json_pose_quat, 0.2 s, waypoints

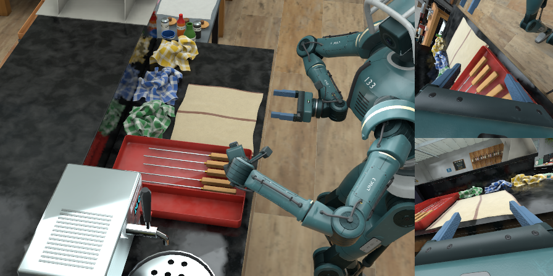R 385 -95 52, 100 1 1, 1 -100 0, 110. L 468 244 88, 7 -79 -61, -41 53 -74, 99. Base. Camera 372 1545 1359, 11 -73 -67, -99 -16 1
{"right": {"position": [0.385, -0.095, 0.052], "rotation": [0.003, -0.705, -0.003, -0.709], "gripper": 0.110}, "left": {"position": [0.468, 0.244, 0.088], "rotation": [0.064, 0.205, -0.873, 0.437], "gripper": 0.099}, "base": [0.000, 0.000, 0.000]}

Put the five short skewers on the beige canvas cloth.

{"right": {"position": [0.386, -0.095, 0.052]}, "left": {"position": [0.482, 0.216, 0.083], "rotation": [0.056, 0.158, -0.902, 0.399]}}
